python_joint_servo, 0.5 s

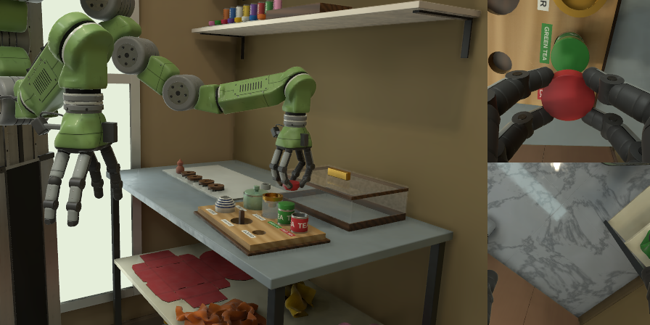R joints 36 -41 73 85 110 159 -16, 323 -373 209, 0 0 -100, 0 100 0, 126, tips 18 -74 147, 18 74 147, -18 74 147, -18 -74 147. L joints -4 29 16 57 133 129 2, 612 161 144, -1 1 -100, 72 69 0, 22, tips 19 18 146, 18 -20 146, -18 -20 146, -18 19 146. Torso joints 840. Base. Camera 706 -1048 429, -18 96 -19, 98 19 3
right.servo_j([0.629, -0.717, 1.276, 1.479, 1.925, 2.777, -0.275])
right.gripper.move(0.126)
right.move_thumb(0.018, -0.074, 0.147)
right.move_index(0.018, 0.074, 0.147)
right.move_middle(-0.018, 0.074, 0.147)
right.move_ring(-0.018, -0.074, 0.147)
left.servo_j([-0.073, 0.513, 0.272, 1.002, 2.324, 2.251, 0.030])
left.gripper.move(0.022)
left.move_thumb(0.019, 0.018, 0.146)
left.move_index(0.018, -0.020, 0.146)
left.move_middle(-0.018, -0.020, 0.146)
left.move_ring(-0.018, 0.019, 0.146)
torso.move(0.840)
base.move(0.000, 0.000, 0.000)

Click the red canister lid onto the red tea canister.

right.servo_j([0.631, -0.720, 1.278, 1.481, 1.925, 2.777, -0.277])
left.servo_j([-0.137, 0.747, 0.044, 0.770, 2.531, 1.892, 0.299])
left.gripper.move(0.007)
left.move_thumb(0.018, -0.004, 0.135)
left.move_index(0.020, 0.013, 0.129)
left.move_middle(-0.017, 0.013, 0.130)
left.move_ring(-0.018, -0.013, 0.129)
